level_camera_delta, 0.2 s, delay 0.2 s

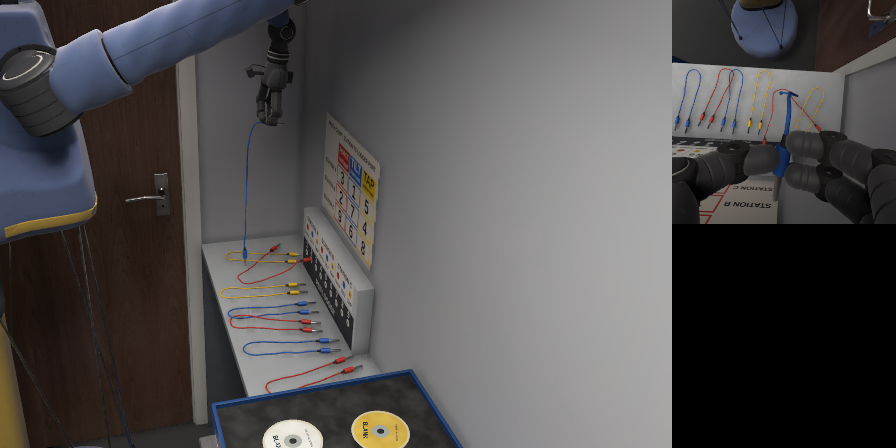R -159 635 1876, -13 99 -4, -31 0 95, 4, tips 0 -16 159, 15 11 160, -15 12 161. Base. Camera 1144, 3 45 89, 100 -6 0

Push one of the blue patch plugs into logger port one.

R500500500500500500496t500509495i500494496m500492496
